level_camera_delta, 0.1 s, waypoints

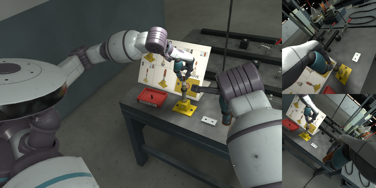R 212 548 496, 0 100 0, 46 0 89, 19, tips 22 38 153, 29 81 155, 6 75 155. L 116 630 840, -1 100 1, -92 -1 -40, 0, tips 21 -46 153, 24 -70 155, 9 -54 81. Camera 849, -9 64 76, 99 14 0

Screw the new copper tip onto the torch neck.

R500500499500500500484t502511497i500489497m500498499 L501499501499548499501t503484494i503518493m500499498
